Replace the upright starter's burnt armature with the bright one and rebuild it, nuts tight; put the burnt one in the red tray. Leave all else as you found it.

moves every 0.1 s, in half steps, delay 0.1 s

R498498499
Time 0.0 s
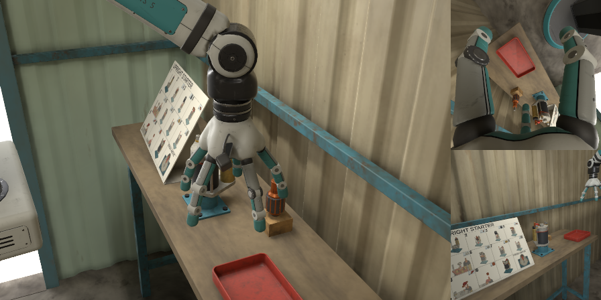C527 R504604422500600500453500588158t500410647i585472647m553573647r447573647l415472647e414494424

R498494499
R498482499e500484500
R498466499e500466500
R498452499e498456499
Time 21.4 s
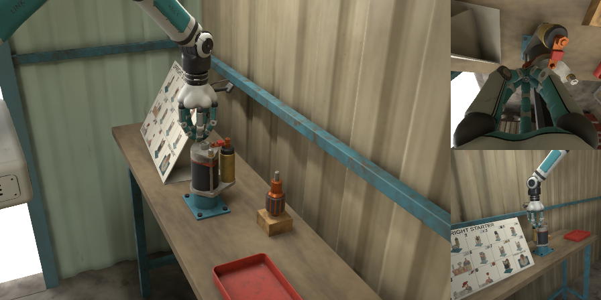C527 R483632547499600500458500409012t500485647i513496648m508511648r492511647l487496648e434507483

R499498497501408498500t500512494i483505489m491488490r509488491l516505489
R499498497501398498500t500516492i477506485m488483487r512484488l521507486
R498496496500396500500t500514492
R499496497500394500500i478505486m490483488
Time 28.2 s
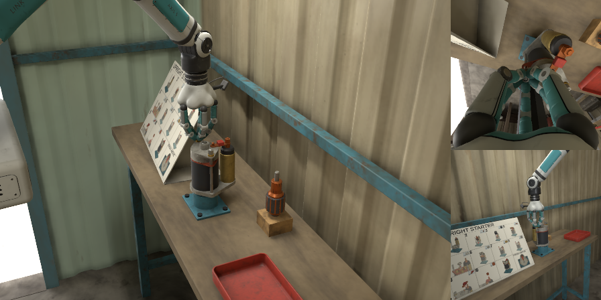C527 R483632547500600500489500401009t500488647i512496647m507510647r492510648l488496647e433506483

R498496496500394500500i481506488l519508487
R498496496500394500500i482506488
R498496496500396500500
R498496496500396500500
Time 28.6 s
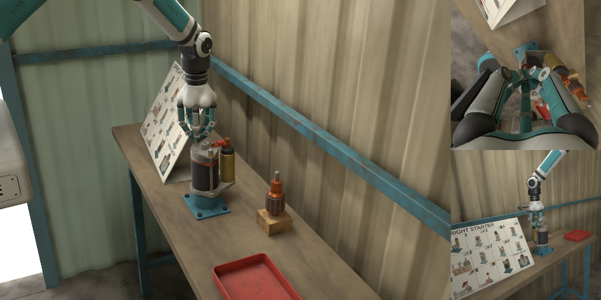C527 R483632547500600500564500423008t500488646i511496646m507509647r493510647l488495647e433506483

R498496496500396500500
R498496496499396502500
R499496497499396502500
R499496494500396500500
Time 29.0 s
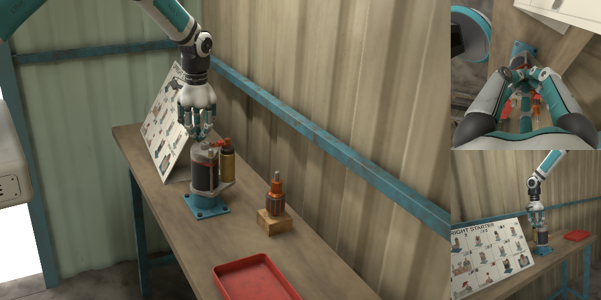C527 R483632547500600499600500491008t500488646i511496646m507509647r493510647l488496647e433506483

R499496494502394501500
R498496496500394500500
R499496497500396500500
R499496497500396500500i482507488l518509487
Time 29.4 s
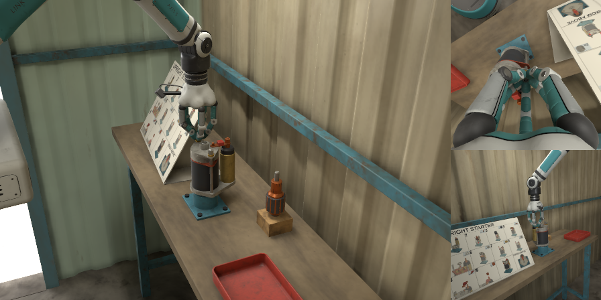C527 R483632547500600500576500565008t500488646i511496646m507509647r493510647l488496647e433506483

R500496496500396500500
R500496496500396500500
R499496497500396500500
R499496497500396500500
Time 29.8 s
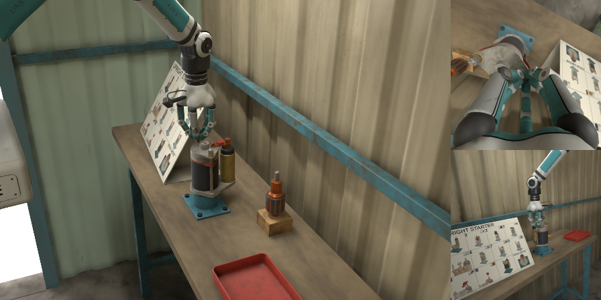C527 R483632547500600500507500600008t500488646i511497646m507509647r493510647l488496647e433506483

R499496497500394500500
R499496497500394500500m486484487l518510487
R499496497500396500500
R499496497500396500500
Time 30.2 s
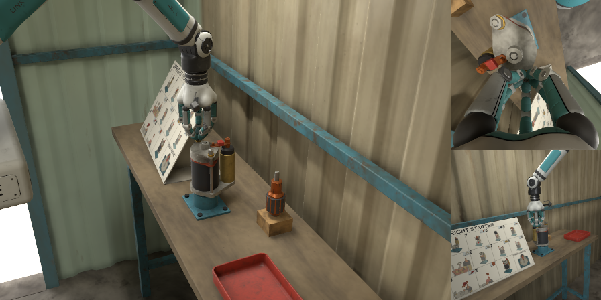C527 R483632547500600500434500575008t500488646i511497646m507510647r493510647l488496647e433506483

R499496497500396500500
R499496497501396498500
R499496497501396498500
R498496496500396500500t500508496i489504493m492490493r508488492l511506493
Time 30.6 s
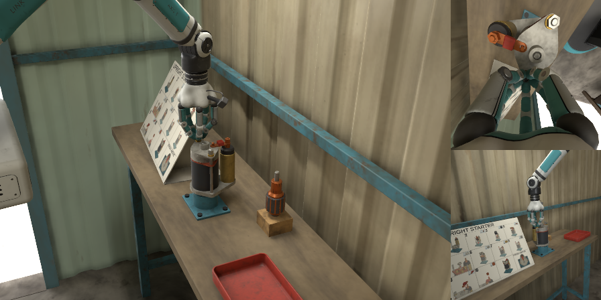C527 R483632547500600500400500506008t500488646i511497646m507510647r493510647l488496647e433506483

R499496497500394500500t500501499i498501499m499498499r502498499l502501499
R499496497500408500500t500499500i501500500m500501500r500501500l499500500
R498498496500448500500
R498498496500498500500t500500499i500500499m500500499r500500499l500500499
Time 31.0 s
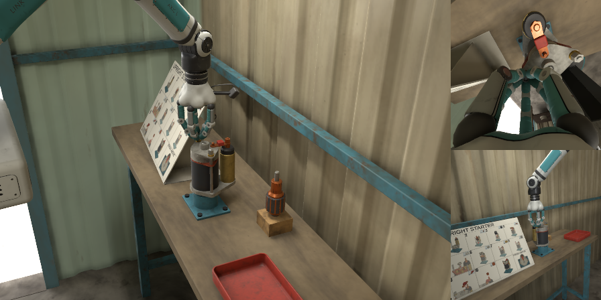C527 R483632547500600500420500440012t500487647i513496647m508511648r491512648l487495647e433506483

R498498496500552500500t500499499i501499499m501500499r500501499l500500499
R499498497500590500500t500496499i504498499m503503499r498503499l497499499
R499498497500604500500t500492500i508497500m505507499r495507499l492498499
R499498497500606500500i508498500r495505500l493498500
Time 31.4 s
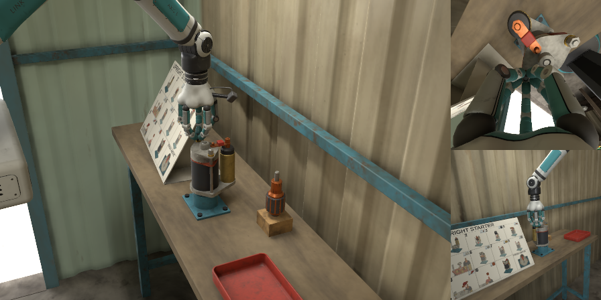C527 R483632547500600500402500480016t500484646i515495646m510512646r491513647l485495646e433506483

R499498497501604498500i505499501r497503500
R499498497501604498500m501502501
R498496496500606500500m500500501
R499496497500606500500i499500500
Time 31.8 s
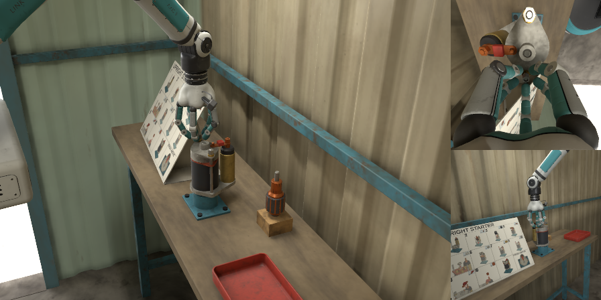C527 R483632547500600500417500556028t500478646i521493647m513518646r487517647l479493646e433506483

R499498497500606500500
R499498497502606501500
R499498497502606501500
R500498496500604500500
